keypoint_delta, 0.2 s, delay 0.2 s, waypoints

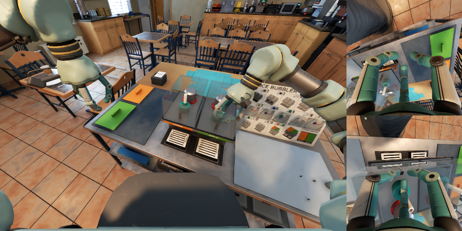R 198 352 328, -39 91 -15, -60 -12 79, 20, tips 0 -19 146, 15 8 146, -16 9 146. L -253 252 303, 0 100 0, -98 0 19, 31, tips 0 24 147, 20 -11 147, -21 -12 147. Base. Camera 616, 0 72 69, 100 0 0

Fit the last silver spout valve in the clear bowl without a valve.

R500425500503500496497500504t500499501i502502500m499501500 L502500504495500482505500518t500499500i500500500m500500500 B500500501
